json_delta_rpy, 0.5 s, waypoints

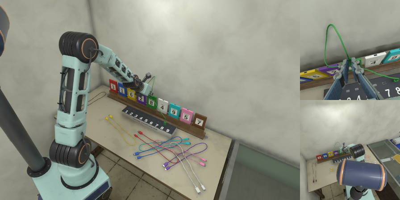R 610 164 192, 69 16 -71, 23 -97 0, 11. Base. Camera -59 -457 865, 57 53 -62, 70 -72 3

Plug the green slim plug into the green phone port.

{"arm": {"position": {"x": -0.5, "y": -2.3, "z": -4.7}, "rotation": {"roll": -1.0, "pitch": 1.9, "yaw": -0.4}, "grip": 0.00}, "base": {"forward": 0.1, "left": -0.4, "turn_left": 0.0}}
